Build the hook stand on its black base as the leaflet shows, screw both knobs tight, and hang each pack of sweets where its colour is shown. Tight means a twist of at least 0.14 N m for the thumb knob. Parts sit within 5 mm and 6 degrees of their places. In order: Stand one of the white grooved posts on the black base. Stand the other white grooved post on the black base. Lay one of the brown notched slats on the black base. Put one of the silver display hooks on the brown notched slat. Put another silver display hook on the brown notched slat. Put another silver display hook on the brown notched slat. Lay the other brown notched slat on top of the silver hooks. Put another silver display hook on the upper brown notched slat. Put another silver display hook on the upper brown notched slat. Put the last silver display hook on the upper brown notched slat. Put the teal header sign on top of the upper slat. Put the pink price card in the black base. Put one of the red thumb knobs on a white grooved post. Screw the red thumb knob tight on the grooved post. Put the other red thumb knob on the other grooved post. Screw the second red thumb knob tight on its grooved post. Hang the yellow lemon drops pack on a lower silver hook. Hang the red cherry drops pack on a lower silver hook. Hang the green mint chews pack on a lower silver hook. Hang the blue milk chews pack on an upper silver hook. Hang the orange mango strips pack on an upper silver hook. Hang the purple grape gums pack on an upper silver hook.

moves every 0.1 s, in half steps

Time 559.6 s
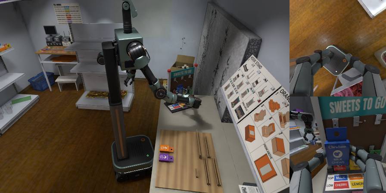C533 R573718606463508593593502537050t500466645i512533646m488533646e522681545 L451740681464593506568522570039t500529646i512472646m488472647e397662669

R502490506506500495500
R498496501
hold
hold
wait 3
R496498498
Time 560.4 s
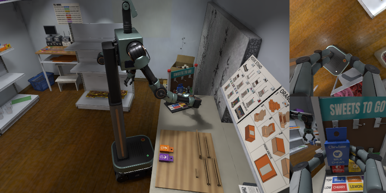C533 R573717606463507593593501537050t500466645i512533646m488533646e523681546 L451740681464593506568522570039t500529646i512472646m488472647e397662669

hold
R496498498
R497498500502498499500
hold
R498496501500500500500
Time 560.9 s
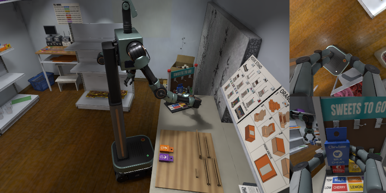C533 R573717606463507592593500538050t500466645i512533646m488533646e523681546 L451740681464593506568522570039t500529646i512472646m488472647e397662669

R494488508
R487482516499502498500
R484480521
R484484521
R487490519
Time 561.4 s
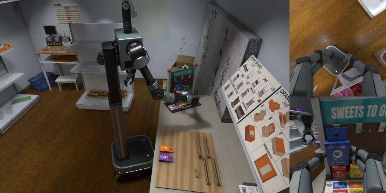C533 R570714611464508593593500537050t500466645i512533646m488533646e517683547 L451740681464593506568522570039t500529646i512472646m488472647e397662669

R490496516
R493500516
R490502519
R488502523
R488500526
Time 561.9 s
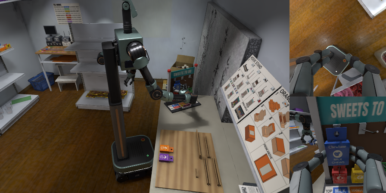C533 R568714616464508593593500537050t500466645i512533646m488533646e515685549 L451740681464593506568522570039t500529646i512472646m488472647e397662669

R489500525
R490504519
hold
hold
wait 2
Rt500513497i500490498m500490498
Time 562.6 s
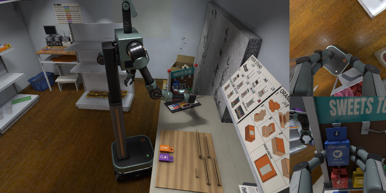C533 R567715619464508593593500537050t500466645i512533646m488533646e514685552 L451740681464593506568522570039t500529646i512472646m488472647e397662669

R498498501t500504500i500497500m500497500
Rt500499500i500501500m500501500
Rt500498500i500502500m500502500
Rt500497500i500503500m500503500
Rt500496500i500504500m500504500
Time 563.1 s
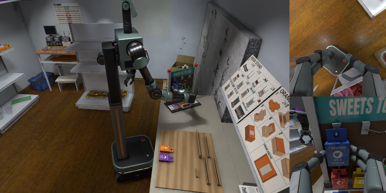C533 R567715619464508593593500537056t500463646i512536647m488536647e514685552 L451740681464593506568522570039t500529646i512472646m488472647e397662669

Rt500496500i500504500m500504500
hold
hold
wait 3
R499498496
R504496483
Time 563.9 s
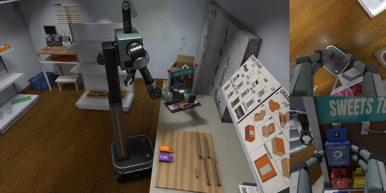C533 R567715619464508593593500537063t500459646i512539646m488539647e514685552 L451740681464593506568522570039t500529646i512472646m488472647e397662669

R511494470
R518494453
R520494444
R519494448
R513494463
